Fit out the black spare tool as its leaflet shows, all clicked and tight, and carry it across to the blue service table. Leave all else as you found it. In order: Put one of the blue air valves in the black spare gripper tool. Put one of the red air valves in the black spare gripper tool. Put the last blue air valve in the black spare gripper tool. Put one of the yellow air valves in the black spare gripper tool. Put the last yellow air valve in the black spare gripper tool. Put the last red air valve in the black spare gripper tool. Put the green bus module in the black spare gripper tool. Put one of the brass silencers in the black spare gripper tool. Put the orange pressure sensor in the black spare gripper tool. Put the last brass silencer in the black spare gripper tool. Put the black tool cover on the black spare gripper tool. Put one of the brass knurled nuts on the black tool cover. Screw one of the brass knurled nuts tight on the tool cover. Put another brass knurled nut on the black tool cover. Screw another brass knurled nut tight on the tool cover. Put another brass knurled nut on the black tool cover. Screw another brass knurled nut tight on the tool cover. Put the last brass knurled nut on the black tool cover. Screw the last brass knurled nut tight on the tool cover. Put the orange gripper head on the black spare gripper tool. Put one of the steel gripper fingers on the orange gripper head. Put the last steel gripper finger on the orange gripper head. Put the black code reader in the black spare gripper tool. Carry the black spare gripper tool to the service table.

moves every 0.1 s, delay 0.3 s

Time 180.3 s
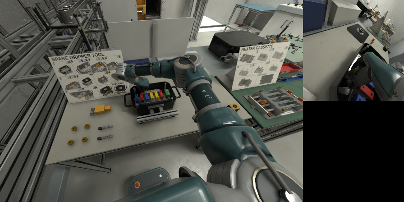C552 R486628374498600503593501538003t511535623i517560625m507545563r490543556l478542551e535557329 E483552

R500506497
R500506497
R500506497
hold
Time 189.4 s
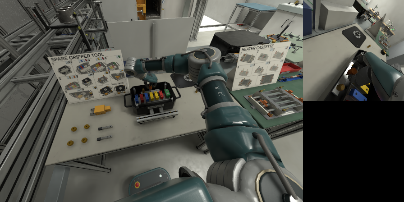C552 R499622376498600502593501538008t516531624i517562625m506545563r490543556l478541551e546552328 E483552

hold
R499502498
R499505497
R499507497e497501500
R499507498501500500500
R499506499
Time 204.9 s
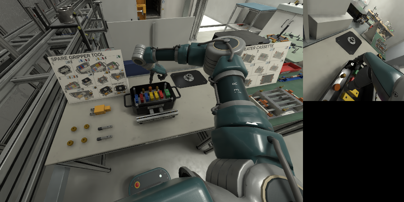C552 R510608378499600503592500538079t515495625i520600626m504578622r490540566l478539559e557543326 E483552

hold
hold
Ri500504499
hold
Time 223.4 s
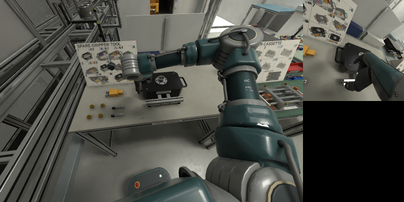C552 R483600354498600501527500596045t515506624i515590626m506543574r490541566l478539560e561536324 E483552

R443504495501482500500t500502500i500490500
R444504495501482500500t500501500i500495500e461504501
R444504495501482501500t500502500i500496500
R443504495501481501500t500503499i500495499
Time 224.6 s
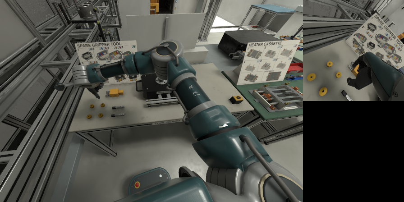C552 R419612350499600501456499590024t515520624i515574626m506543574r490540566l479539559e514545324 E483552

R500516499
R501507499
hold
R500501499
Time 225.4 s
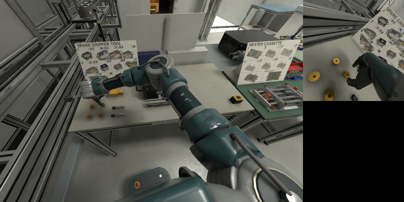C552 R417628350498600501455498589025t515519624i515575626m506543574r490540566l479539560e510556323 E483552

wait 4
R501510499
R502520498499500500500t500503500i500497500e496509498
R502524497t500506500i500494500e497513498
R501518498e496510498
R501512498t500505500i500494500e498509499
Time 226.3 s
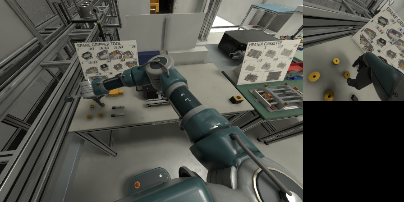C552 R417629350498600502455498589025t515519624i515575626m506543574r490540566l479539560e510557323 E483552

R500504499t500504500i500494500
Rt500504500i500494500
Rt500504500i500494500
R500500499t500502499i500497499
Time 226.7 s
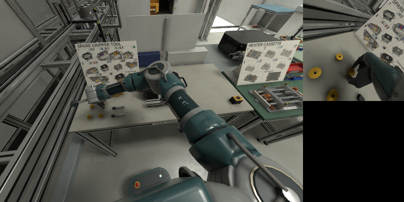C552 R418637349498600500455499589016t515525624i515569626m506543574r490540566l479539560e509561322 E483552

Rt501506499i501493498m500500499r500500499l500500499
Rt501510497i502489496m500500497r500500497l501500497
Rt501512497i502489497
Rt501512497i501488497m500500497r500500497l501501497
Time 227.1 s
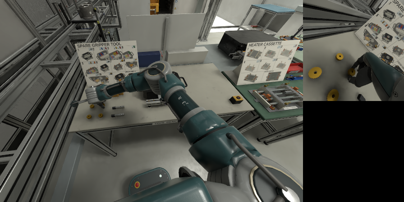C552 R418638349498600500455499589012t515527624i515565626m506543574r490540566l479539559e509562323 E483552

Ri501489497m500500497r500500497l501500497
R500497499m500500497l500500498
R500484499m500500497r500500497l500500498
R499468500
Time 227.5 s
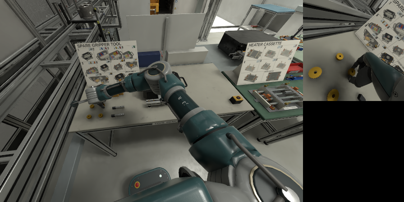C552 R418638349498600500455499589010t515528624i515564625m506543571r490540563l479539556e509562322 E483552

R499453500m500500497r500501497l500501498
R501446500
R508446505m500500497r500501498l500501498e512466503
R517452512
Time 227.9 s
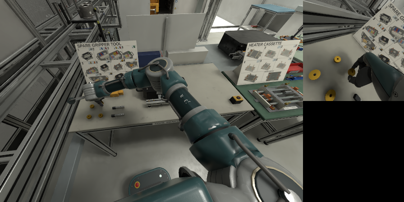C552 R418630349498600501455498589011t515528624i515564625m506544567r490540559l479540553e510558323 E483552

R530467522
R540483529m500501498r500501499l500501499
R546495533
R546498533e539499506
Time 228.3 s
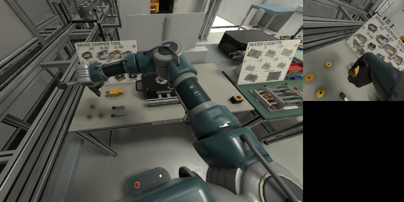C552 R422608353498600501455498589011t515528624i515564625m506544564r490541557l478541551e516545325 E483552

R546500532r499501499e537499504
R545500532500500499500e535501502
R545500532e535504500
R545499533e532504499
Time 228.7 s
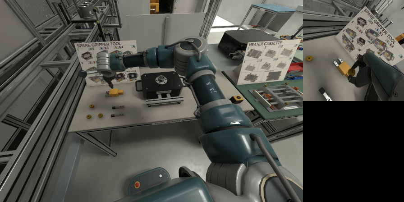C552 R440606366497600500455498589011t515528624i515564625m506545562r490542556l478542551e532544327 E483552

R546499533e530503498
R546499533
R545499533
R545500532
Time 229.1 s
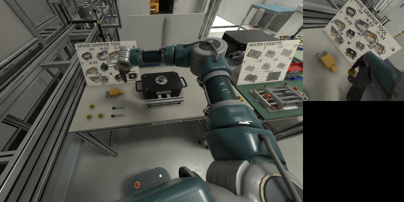C552 R459607380498600500455499589011t515528624i515564625m506545562r490543556l478542551e546545328 E483552

R543501531
R540504529e514506497
R529509521
R517512512
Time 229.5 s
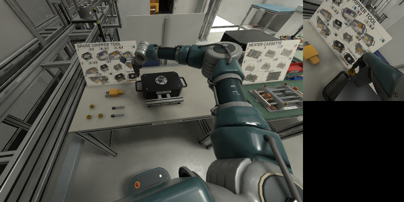C552 R478607394498600500455499589011t515528624i515564625m506545562r490543556l478542551e557547326 E483552

R507511503
R502505500
hold
R499500498
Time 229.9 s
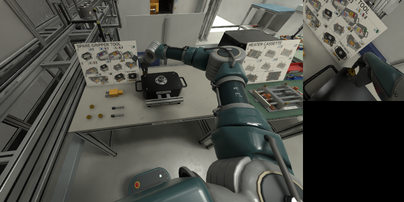C552 R488611402498600500455499589011t515528624i515564625m506545562r490543556l478542551e562550325 E483552

hold
hold
hold
hold
hold
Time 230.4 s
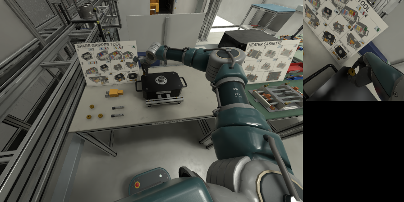C552 R489612402498600501455499589011t515528624i515564625m506545562r490543556l478542551e562550325 E483552

R499499498
R498499498
hold
R499499498
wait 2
R500502498
R500505498500499501500
R500507498
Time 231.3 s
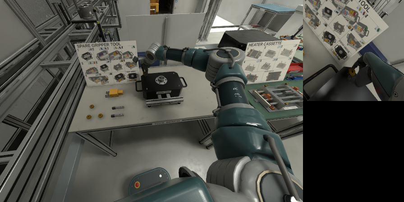C552 R488612402498600501455499589011t515528624i515564625m506545562r490543556l478542551e562550325 E483552

R500505499
R499503498
R499501498
hold
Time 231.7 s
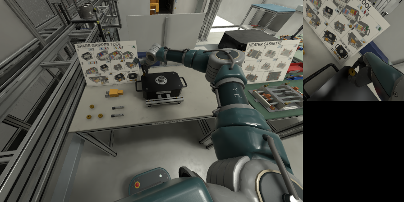C552 R489614402497600500454498589011t515528624i515564625m506545562r490543556l478542551e562552325 E483552

hold
Rt501506498i501494498m500500501r500500501l500500501
Rt500496500i500504500m500500502r500499502l500499502
Rt498495500i501505500m500500503r500499502
Rt493497500i507503500r500499502l501499502
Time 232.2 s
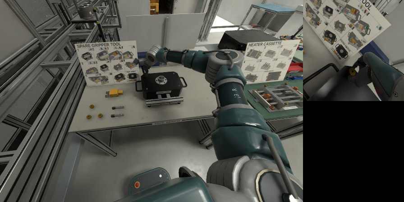C552 R489614402497600501454498589011t515528624i515564625m506545562r490543556l478542551e562552325 E483552

Rt487502500i512498500m500500502r500500502
Rt486507500i514493500m500500502r500500502
Rt490508500i509492500l500500501
Rt499509500i502491499m500500502r500500501l500500501
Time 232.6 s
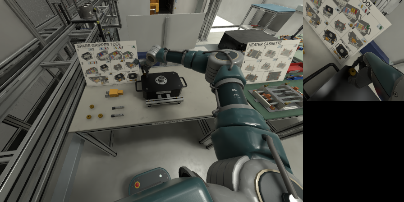C552 R489615402497600500454498589017t510524624i520568625m506545565r490541558l478540553e562552325 E483552

Rt507511500i495489498r500500501
Rt510512499i493488497
Rt511507499i494491497r500500501l501500501
hold
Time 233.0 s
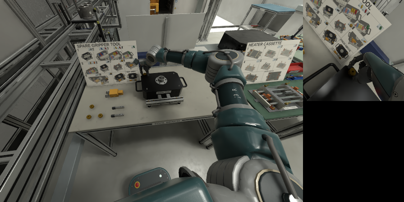C552 R489615402497600500454498589003t500534624i530559625m506544568r490541560l478540554e562552325 E483552

Ri494491496
Rt511508498i494491496m500500501
Rt511508497i493491496
Rt512509497i494490496
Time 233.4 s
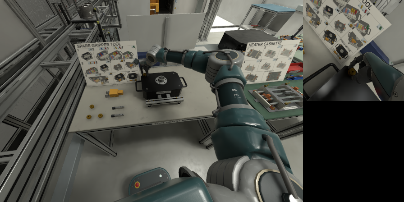C552 R489615402497600501454498589003t504534625i528559626m506544568r490541561l479540555e562552325 E483552

Rt511511497i494489496
Rt510512496i496488496
Ri497488496
Rt502499500i497501500
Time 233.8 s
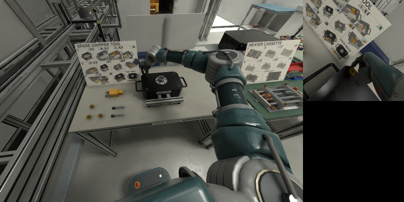C552 R489615402497600501454498589009t510530625i521563626m506544569r490541561l479540555e562552325 E483552

Rt501496500i499504500
Rt500496500i501504500
Rt496497499i505502499
Rt489501500i510499500
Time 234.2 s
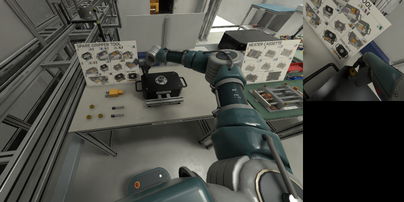C552 R489615402497600501454498589012t515527625i515565626m506544569r490541561l479540555e562552325 E483552

Rt485505500i513495500
Rt487508500i512493500
Rt496509499i505492499r500500501
Rt504511499i497490498
